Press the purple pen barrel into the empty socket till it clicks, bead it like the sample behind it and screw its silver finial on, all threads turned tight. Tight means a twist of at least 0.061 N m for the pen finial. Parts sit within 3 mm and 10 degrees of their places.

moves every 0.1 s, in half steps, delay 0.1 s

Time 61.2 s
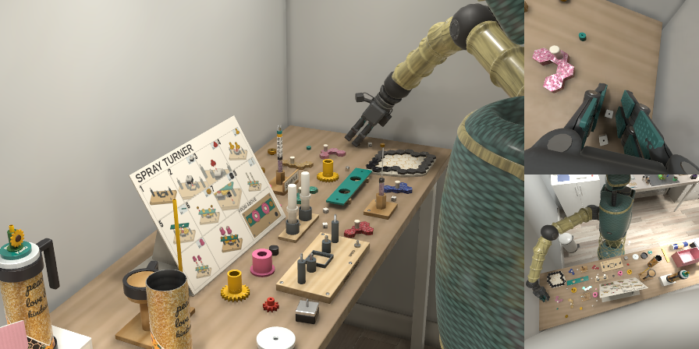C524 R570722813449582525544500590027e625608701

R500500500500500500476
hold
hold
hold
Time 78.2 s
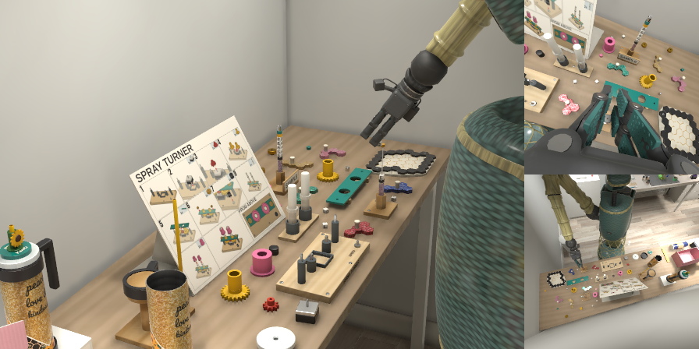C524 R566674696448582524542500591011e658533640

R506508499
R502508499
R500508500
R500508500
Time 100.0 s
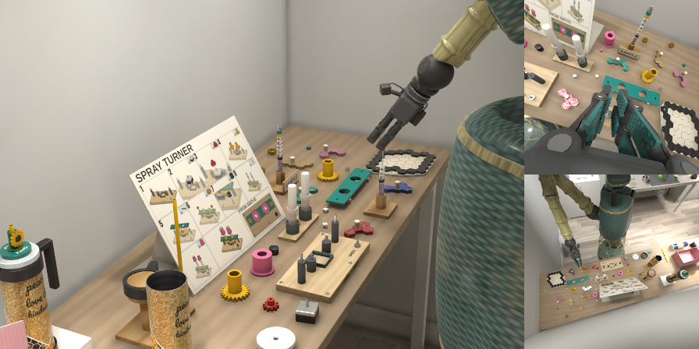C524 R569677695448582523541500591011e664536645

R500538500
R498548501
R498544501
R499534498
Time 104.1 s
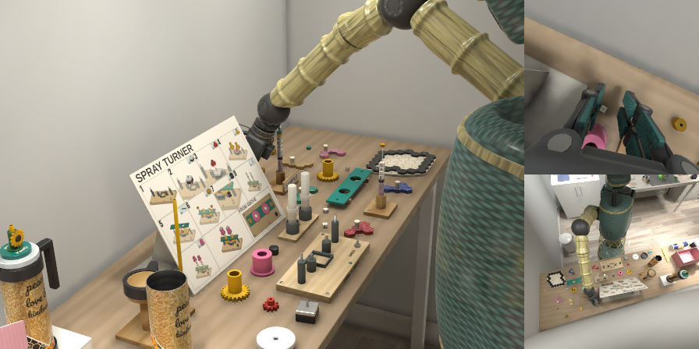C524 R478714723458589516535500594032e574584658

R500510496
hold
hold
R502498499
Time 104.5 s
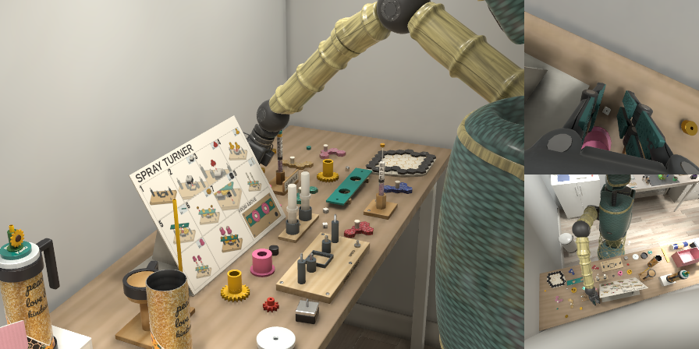C524 R478717722458589516535500594032e573585658

hold
hold
hold
R497512499500500500495
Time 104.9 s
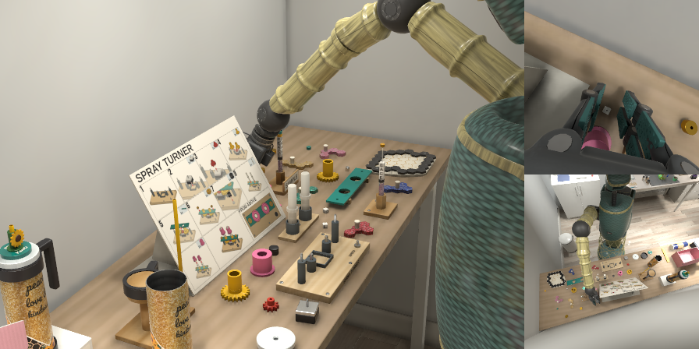C524 R478717722458589516535500594032e573585658

R495522499
R496522498
R497514499
R499510498
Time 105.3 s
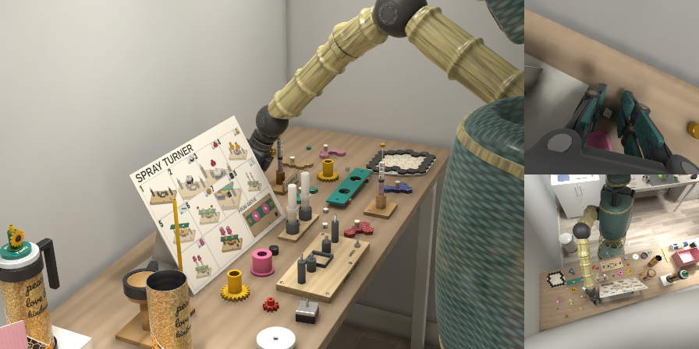C524 R477720722458589516535500594027e572588659

R500510500
R500508500
hold
R500502500500500500490
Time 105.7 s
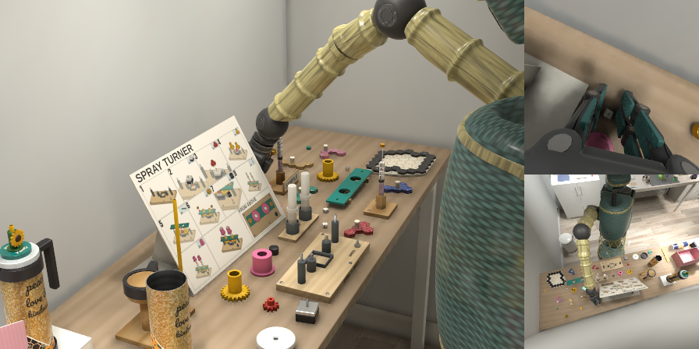C524 R477722722458589516535500594027e571589659

R500502500500500500490
R500502500500500500490
R500502500500500500483
hold
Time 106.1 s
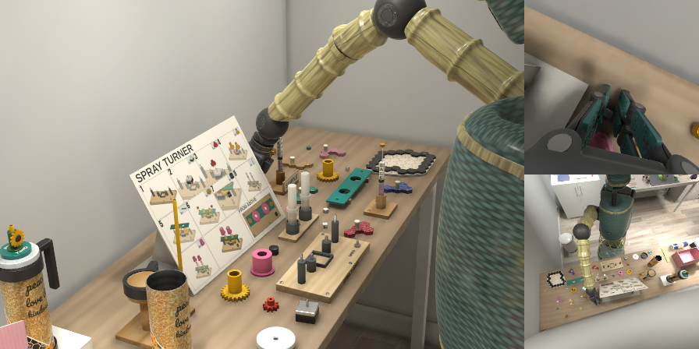C524 R477722722458589516535500594014e571589659

hold
hold
hold
R503480505
R506454510
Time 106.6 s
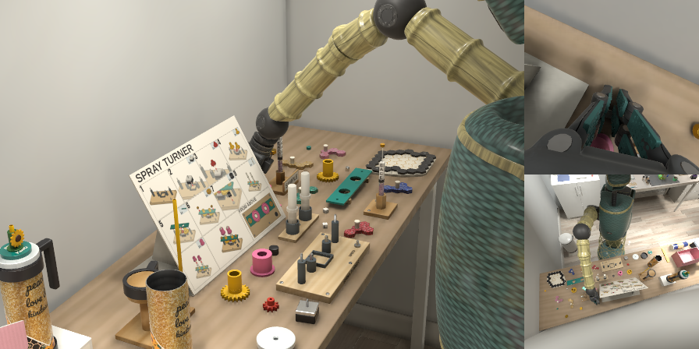C524 R477722722458589516535500594011e571589659

R508424514e524458490
R507408512e528450485
R505396511
R506394506
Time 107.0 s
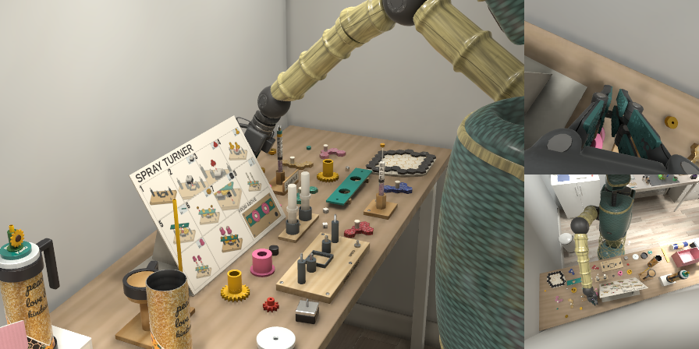C524 R478705725457589516535500594011e576581657

R520398498
R539406491500502500500
R561424482
R580444475
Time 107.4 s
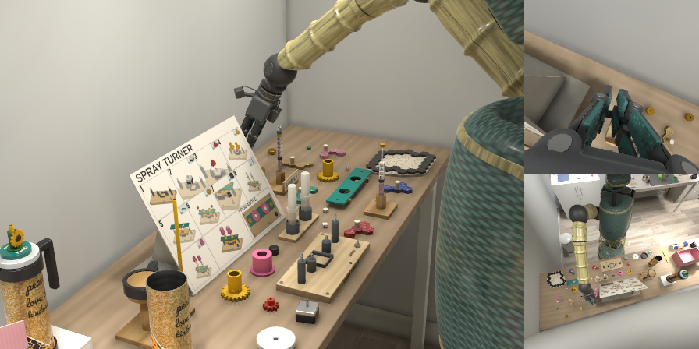C524 R485684724457589517536499593011e583567650

R591464468499502498500e574434483
R597476467e575440485
R600482465499502498500
R600486465500502500500
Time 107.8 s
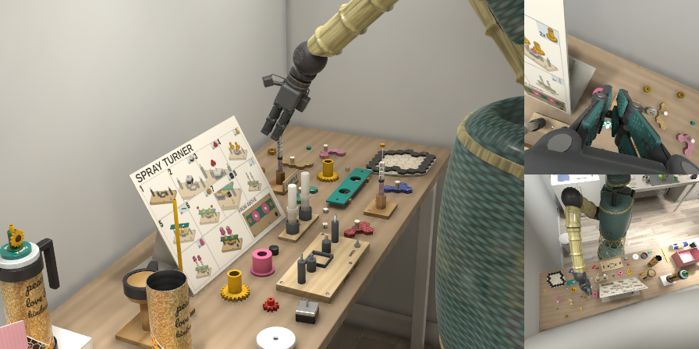C524 R504677717458589517537499593011e598553646

R600486465500502500500
R600488465499502498500
R600488465
R600488465499502498500
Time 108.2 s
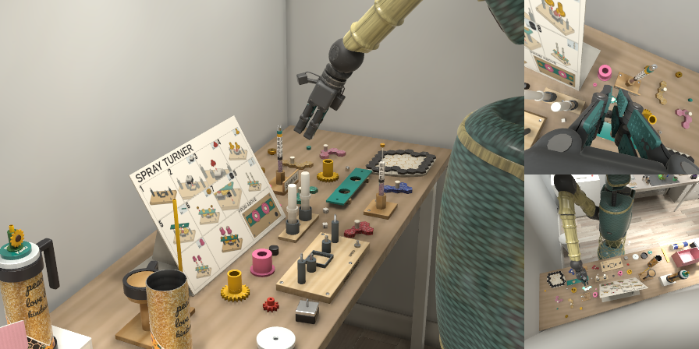C524 R526674709458589518538500592011e615542642

R600486465499504498500
R600486465e583468475
R599486466499502498500e584470477
R595490468
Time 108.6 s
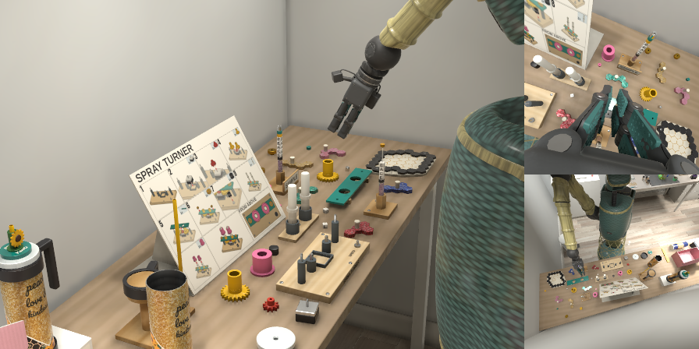C524 R547670702458589519540500592011e632534637

R578498474499502498500
R556510480
R530522489
R511524495
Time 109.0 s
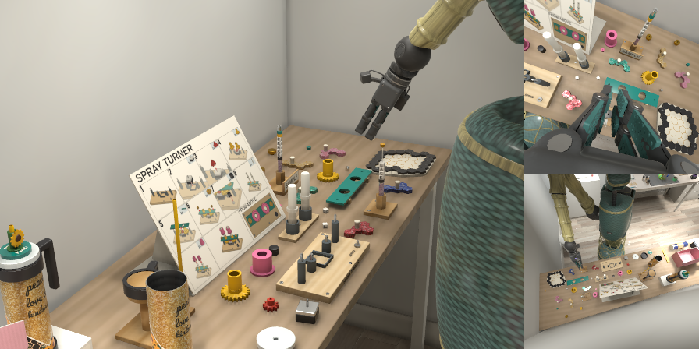C524 R562671697458589519541500591011e646530633

R503518501
R500508500
hold
hold
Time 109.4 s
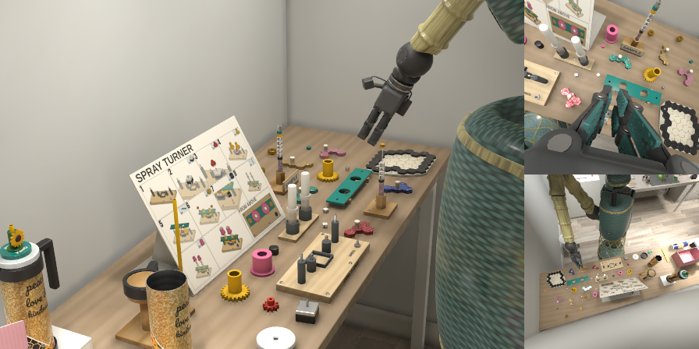C524 R563674697459589519541500591011e646531635

hold
hold
R500500500
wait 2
R510502497
R522502494
R525504494
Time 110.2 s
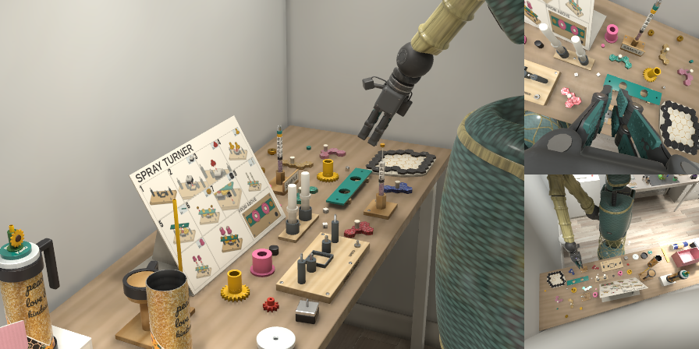C524 R564675696459589519541500591011e646531635

R520504495
R511508498
R503508498
R500510500
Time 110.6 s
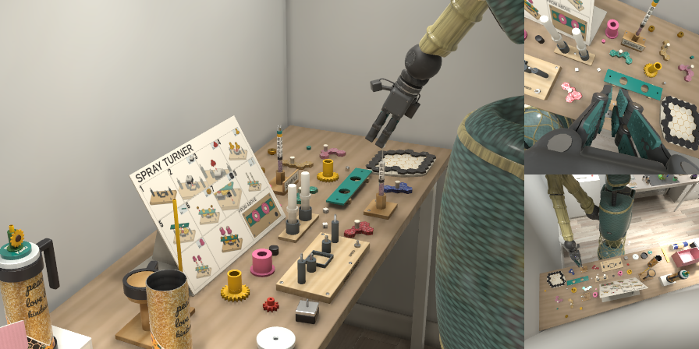C524 R568676695459589519541500591011e650531636

R500510500
hold
hold
hold
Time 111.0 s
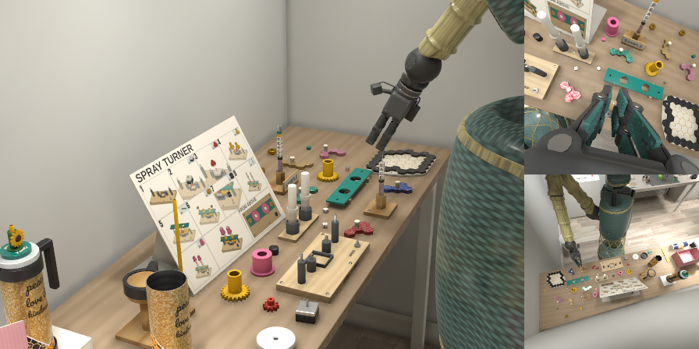C524 R568678695459589519541500591011e649532637

R500514500
R498530501
R499536503
R501530502
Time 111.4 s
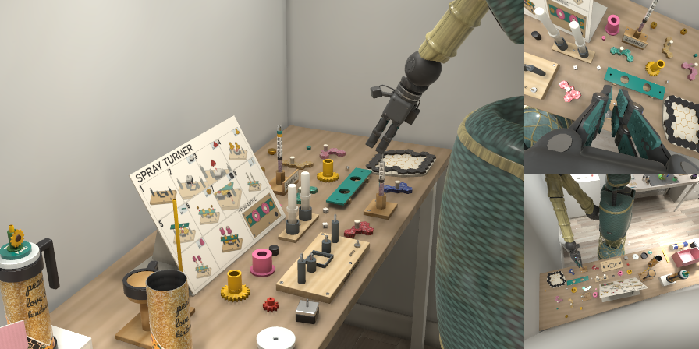C524 R568681695459589519541500591011e648533640

R502522499
R499514498
R499508498
R500502500500500500521
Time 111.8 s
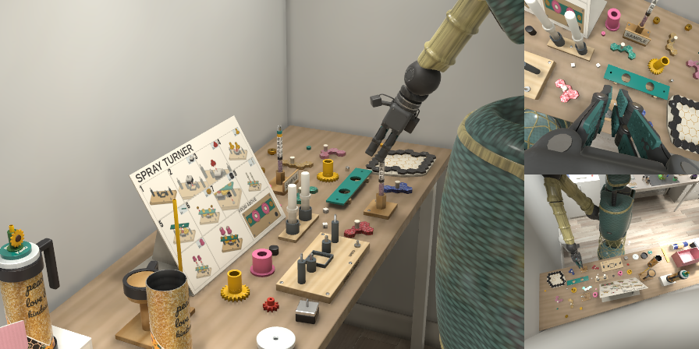C524 R568686696459589519541500591011e647536645

hold
hold
hold
hold
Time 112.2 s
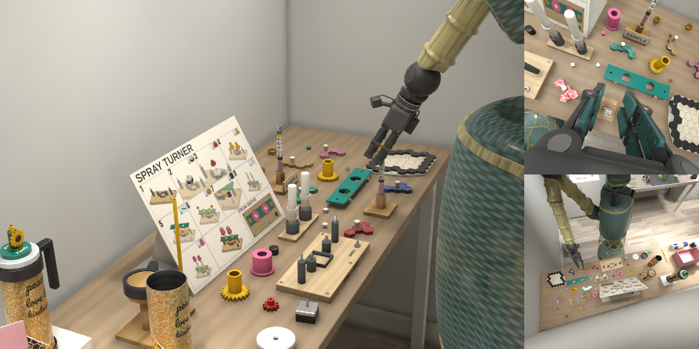C524 R568686696459589519541500591032e647536645

hold
R502476499
R503450498
R507420496
R509410504500504500500e530466426
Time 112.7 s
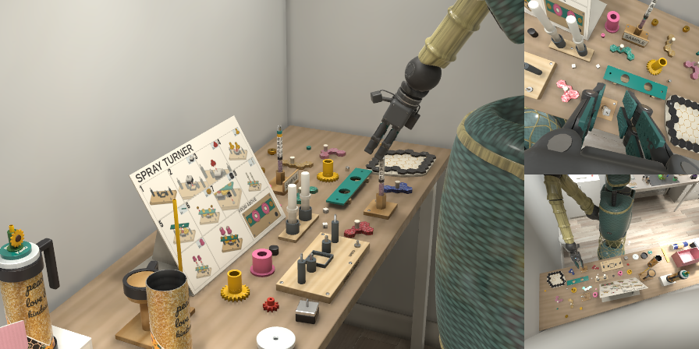C524 R569681696459589519541500591032e649533640

R514440543501512502500e518484464
R520482586504518502500
R520512610503522501500
R518518611504524502500
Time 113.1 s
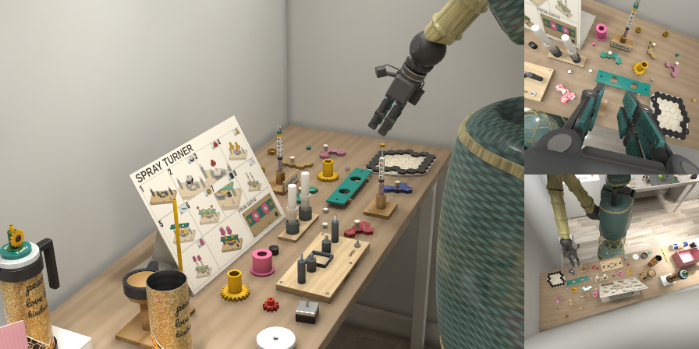C524 R572668704459588523548499588032e652530633

R518514606504524502500
R520514607504524502500
R521518611504524502500
R518518611504526502500
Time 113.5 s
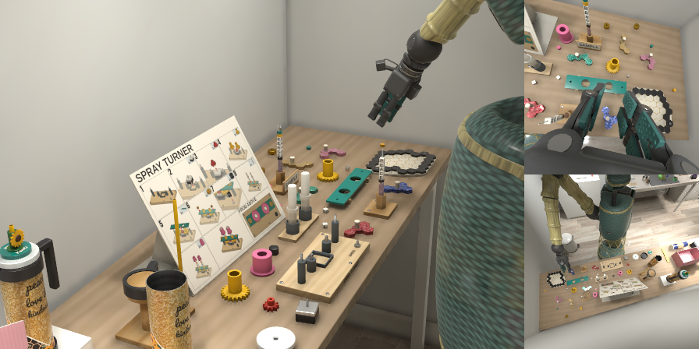C524 R576672728463587531562499578032e646535643

R520516610505526501500
R519516608507524503500e472536550
R520516610505524504500e473538552
R521518611504526502500e465542550
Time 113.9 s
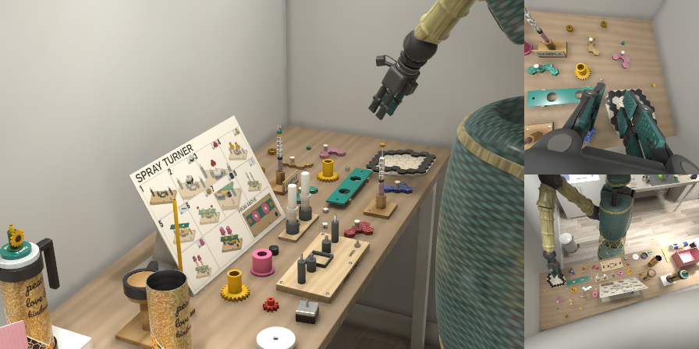C524 R580675751467586539575499566032e639542653

R520516610505526501500e458544547
R518516606505524501500e455548546
R519518608507524503500e454552547
R519526608505524504500
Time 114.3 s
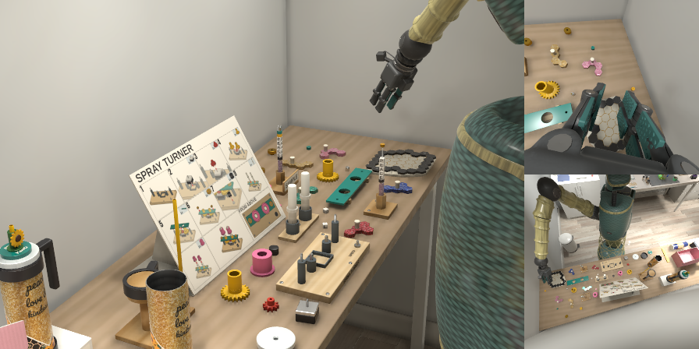C524 R585679775474585546586499551032e631551663

R518538603504524502500e443566549
R518548595505522501500e441574550
R512558577505518501500
R511566561504514502500
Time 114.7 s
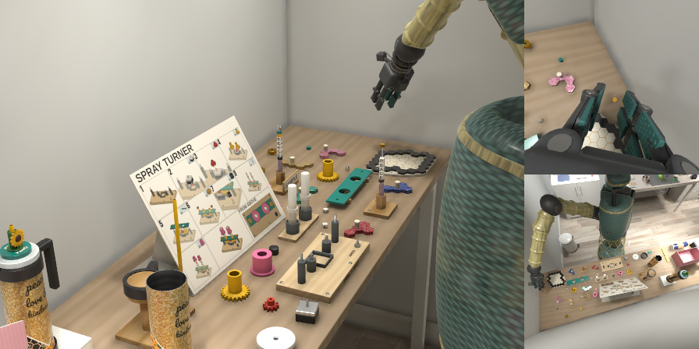C524 R589686797480583552593500536032e620565674

R511574545503510501500e471566541
R507580531503508501500
R500582516
R500580507
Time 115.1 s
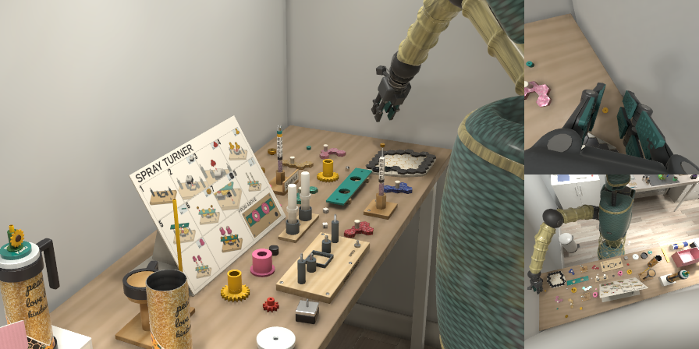C524 R591701808484582554596500529032e614579683

R501564502
R500544500
R499522498
R499510498
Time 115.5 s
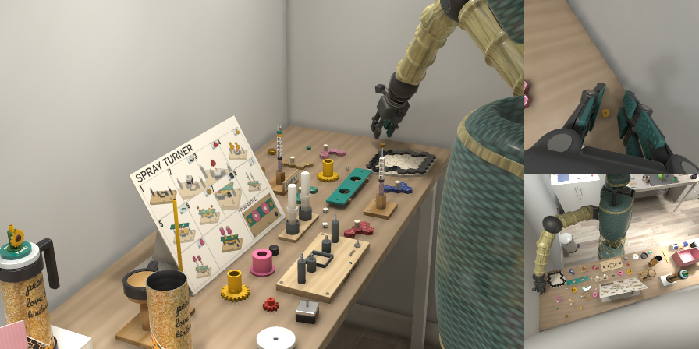C524 R591715809484582555596500528032e615588688

R499502498
hold
hold
hold
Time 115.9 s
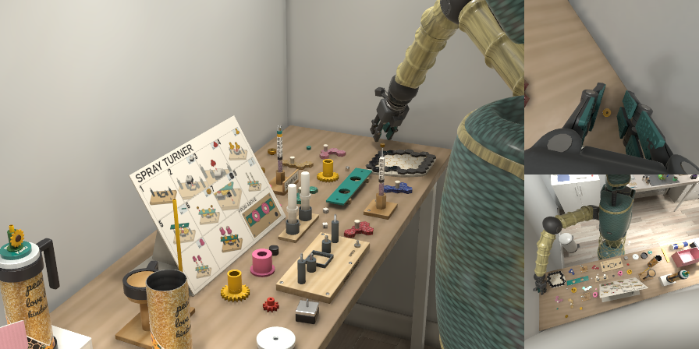C524 R591717809484582555596500528032e615589689

R498512501500500500495
R498522504
R498522504
R498514501
